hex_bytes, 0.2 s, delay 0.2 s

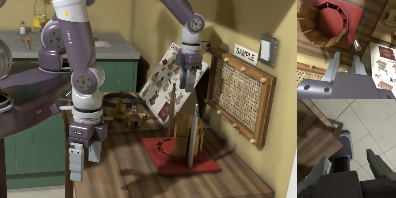R -118 482 865, 0 100 0, -26 0 -96, 94. L 162 406 1329, 0 100 -1, -38 1 93, 33. Base. Camera 624, 2 33 94, 100 -7 0

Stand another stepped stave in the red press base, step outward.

80080080080080080000078BA9684180080665DA6B800800800
